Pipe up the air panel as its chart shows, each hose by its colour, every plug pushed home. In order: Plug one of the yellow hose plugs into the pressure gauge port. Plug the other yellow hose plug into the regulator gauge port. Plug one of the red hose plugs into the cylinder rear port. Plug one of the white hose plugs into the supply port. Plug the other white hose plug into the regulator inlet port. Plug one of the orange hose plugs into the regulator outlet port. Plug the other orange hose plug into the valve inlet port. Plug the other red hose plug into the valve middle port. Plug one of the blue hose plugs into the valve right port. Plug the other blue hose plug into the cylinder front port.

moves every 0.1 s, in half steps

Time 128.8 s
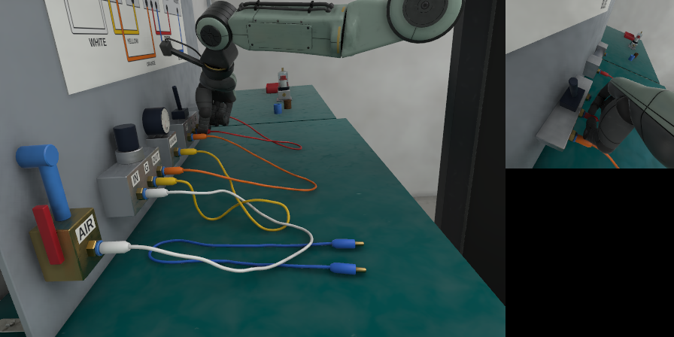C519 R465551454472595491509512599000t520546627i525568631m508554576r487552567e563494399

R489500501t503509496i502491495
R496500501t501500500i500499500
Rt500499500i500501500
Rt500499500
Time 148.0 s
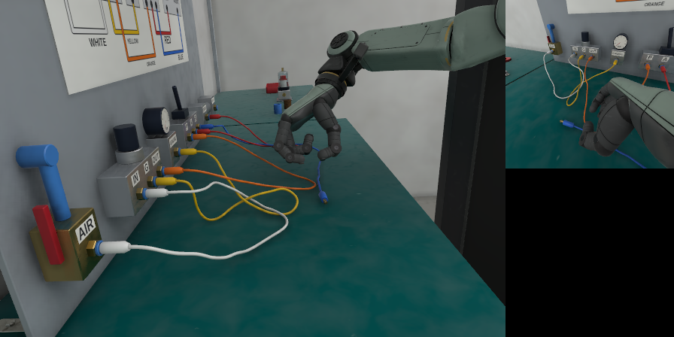C519 R522559410509582443400506493012t522535629i524578631m508552590r487548579e596498379

R506528495
hold
hold
hold
R503512468513504500500
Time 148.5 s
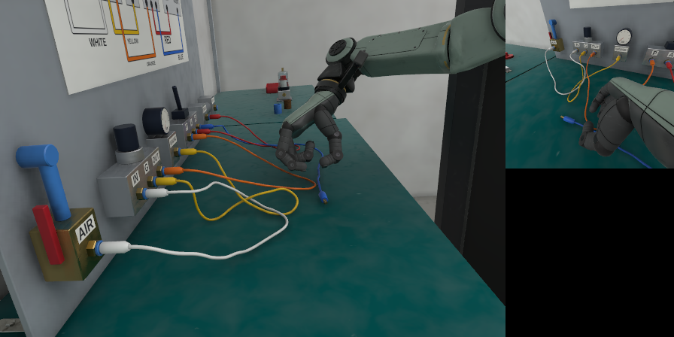C519 R522561409510582443401507492012t522535629i524578631m508552590r487548579e595498380

R508526440523508501500
R511530434525508501500
R508532446520508502500t500502500i500498500
R503530468512506502500i500498499
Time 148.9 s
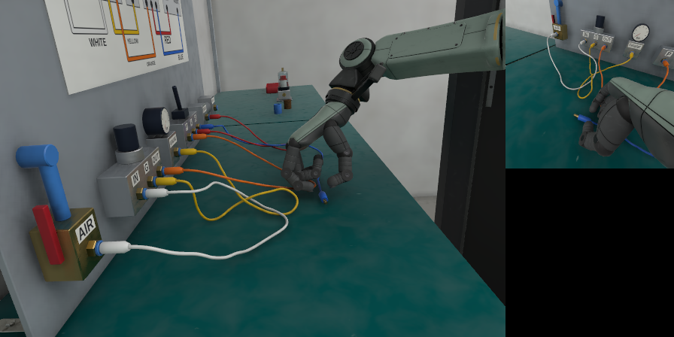C519 R524568397508590457400508498011t522535629i524578631m508552590r487548579e609494369

R502522488506502502500t501507497i501493497m500500497r500500498
R501512498t500502500i500498500m500500501r500500501
Rt500503499i500496499m500500499r500500499
Rt501508497i501491497m500500497r500501497
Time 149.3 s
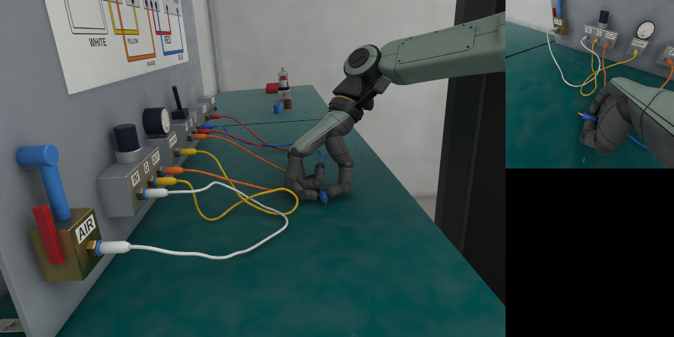C519 R524571396507591459400507499005t523539628i524573629m508552589r487548579e611494369

Rt501511495i502489496r500500496
R500502500t501512494i502488495m500500496r500500496
Rt501509497i502491497m500500496r500500497
Rm500500496r500500497
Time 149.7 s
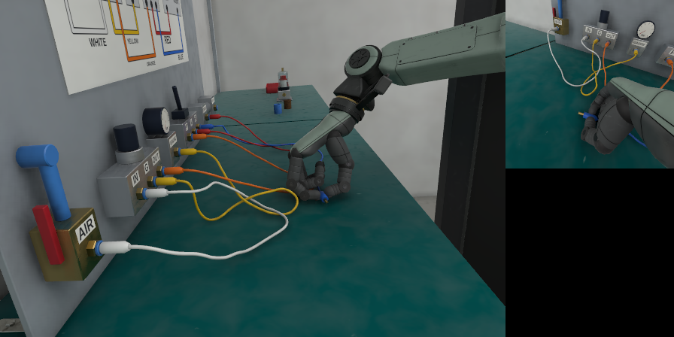C519 R524571396507591459400507499000t523544626i525569628m508553584r487549574e611494369

Rt501511496i502489496m500500496r500501497
Rt502514494i502487494m500500496r500501497
Rt502516493i502485492r500501497
R501500498m500500497r500501497
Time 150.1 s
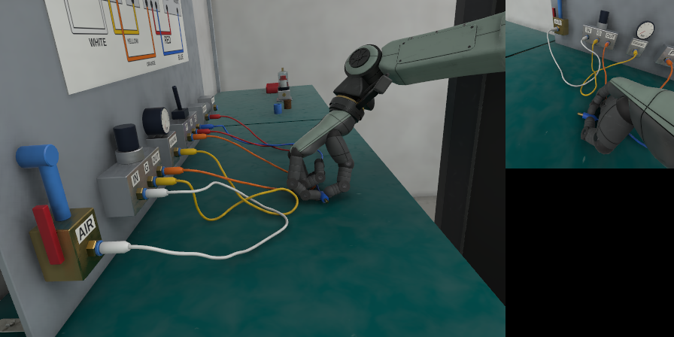C519 R524571396507591460400507499000t523544627i526568630m508553579r487550571e611494368

R501480498t501517492i501484491m500501497r500501497
R497458503498502499500
R491440529496510501500
R487436559494520500500
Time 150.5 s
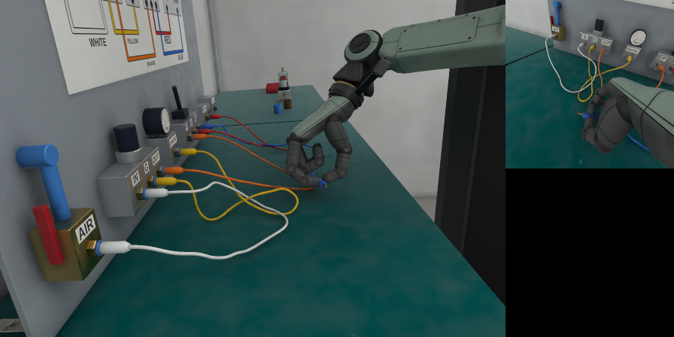C519 R523562399505591458400507503000t523545628i528568631m508554576r487551568e611494367

R480454586492530500500
R475476603492536500500
R473488609492538500500
R475490610493538502500
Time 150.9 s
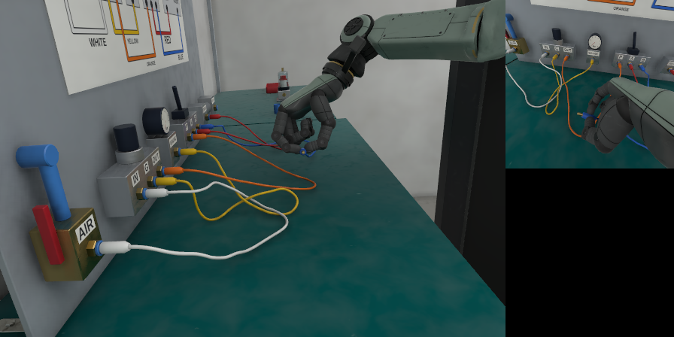C519 R518555420493588452404507528000t523545628i528568631m508554576r487551568e601496372

R475490611495538503500
R475490611495540503500
R475490610493540502500
R475490610494540505500
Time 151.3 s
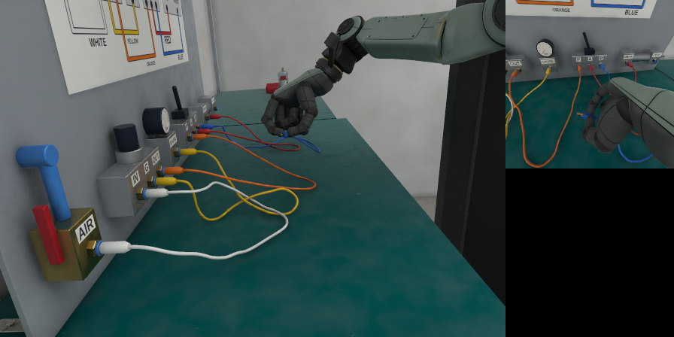C519 R511552444476584452417508554000t523545628i528568631m508554576r487551568e592498383

R473488609496540505500
R474488607499538504500
R474490607499538502500
R474490607500540500500
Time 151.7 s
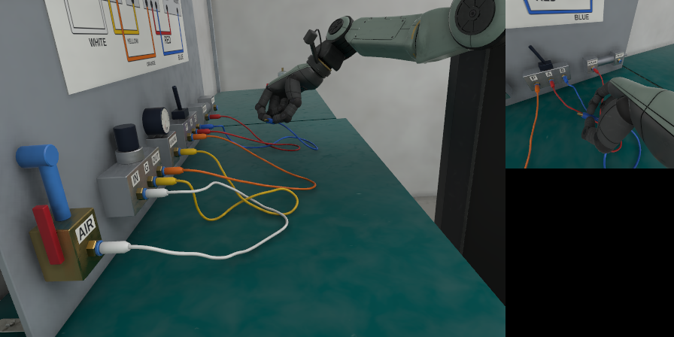C519 R505550468461582458436508576000t523545628i528568631m508554576r487551568e587498394

R472488606502540499500
R472488606505540497500
R473488605506540493500
R471486604505540491500
